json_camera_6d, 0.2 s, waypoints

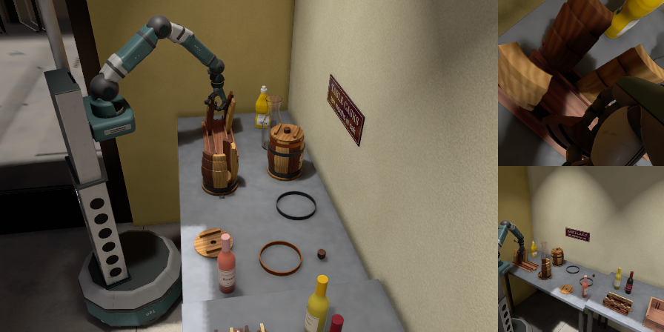R -193 -293 2142, -60 70 38, 78 42 46, 17, tips 16 23 106, 17 65 107, 6 44 73. Base. Camera 1169, 1 -81 -58
{"arm": {"position": [-0.193, -0.293, 2.142], "rotation": [-0.168, -0.574, 0.801, 0.781, 0.418, 0.464], "gripper": 0.017, "thumb": [0.016, 0.023, 0.106], "index": [0.017, 0.065, 0.107], "middle": [0.006, 0.044, 0.073]}, "base": [0.000, 0.000, 0.000]}

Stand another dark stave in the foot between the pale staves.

{"arm": {"position": [-0.197, -0.292, 2.141], "rotation": [-0.167, -0.574, 0.802, 0.781, 0.419, 0.463], "gripper": 0.016, "thumb": [0.017, 0.024, 0.105], "index": [0.018, 0.063, 0.107], "middle": [0.006, 0.044, 0.071]}, "base": [0.000, 0.000, 0.000]}
